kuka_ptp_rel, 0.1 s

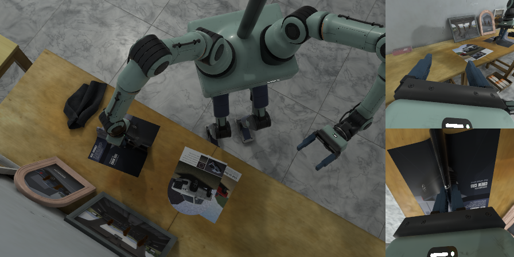R joints 42 18 -23 113 11 29 53, 124 -532 775, 0 0 -100, 81 -58 0, 14. L joints 23 35 4 117 81 67 -1, 376 87 888, 35 -93 -11, -91 -32 -27, 83. Torso joints 291. Camera 560 -388 2131, -29 9 -95, 25 97 1

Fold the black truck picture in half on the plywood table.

R: PTP_REL {A1 -1.37, A2 -1.75, A3 -0.94, A4 -0.21, A5 -1.84, A6 1.90, A7 1.75}
R: GRIP(7.1)
L: PTP_REL {A1 -1.92, A2 -0.51, A3 1.04, A4 2.71, A5 3.42, A6 -3.07, A7 -1.99}
L: GRIP(76.8)
